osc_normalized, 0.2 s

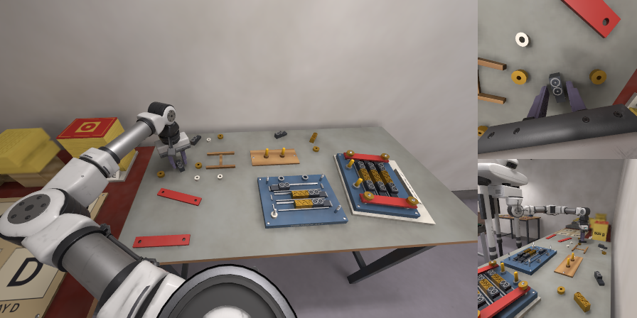R 778 150 30, 0 0 -100, -39 92 0, 35. Base. Camera 250 -12 553, 70 -11 -71, -15 -99 0

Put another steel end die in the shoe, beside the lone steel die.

[0.000, 0.001, -0.027, 0.000, 0.000, 0.000, 0.37, 0.000, 0.000, 0.000]
